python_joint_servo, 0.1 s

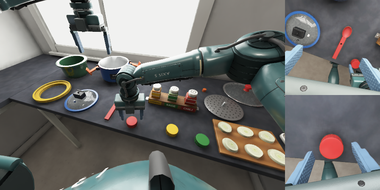R joints 104 -3 -109 88 -75 72 -103, 388 91 50, 0 0 -100, 16 -99 0, 72. L joints 124 34 -111 67 -65 100 -151, 540 263 280, 0 1 -100, 0 -100 -1, 110. Torso joints 306. Base. Camera 112 10 440, 73 9 -67, 12 -99 0
right.servo_j([1.808, -0.051, -1.895, 1.540, -1.309, 1.250, -1.791])
right.gripper.move(0.072)
left.servo_j([2.170, 0.601, -1.945, 1.162, -1.127, 1.751, -2.632])
left.gripper.move(0.110)
torso.move(0.306)
base.move(0.000, 0.000, 0.000)

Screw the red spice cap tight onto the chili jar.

right.servo_j([1.803, -0.061, -1.896, 1.543, -1.315, 1.245, -1.786])
